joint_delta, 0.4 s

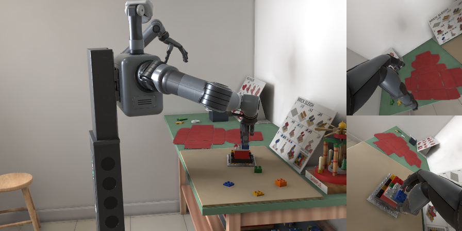R joints 45 71 -62 121 80 -42 -13, 501 -122 118, 0 1 -100, 38 93 1, 45, tips 17 16 123, 26 77 125, 6 77 124, -13 41 67. L joints -28 73 70 126 93 -97 15, 363 486 448, 0 0 -100, -100 0 0, 96, tips 17 13 122, 29 -106 123, 6 -107 125, -18 -107 121. Torso joints 681. Base. Camera -284 -1769 629, 26 94 -21, 96 -27 -3

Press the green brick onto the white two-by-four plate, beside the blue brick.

R492585533498620506403501t500499500i500500500m500501500r500500500 L499497498503498502500500 T502 B500500500
